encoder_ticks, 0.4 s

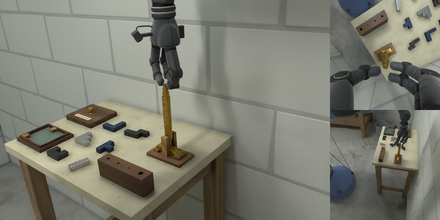R joints 114 16 -123 85 -66 25 106, 867 -56 219, 0 0 -100, 62 79 0, 18, tips 0 -21 159, 15 20 160, -15 18 160. Torso joints 681. Camera 188 -532 509, 74 54 -40, 56 -83 -7
3347,2231,650,3019,1297,2332,3253,18,0,-21,159,15,20,160,-15,18,160,681

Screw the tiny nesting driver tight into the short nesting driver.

3384,2205,582,3029,1369,2368,2876,18,0,-21,159,15,19,160,-15,19,160,680
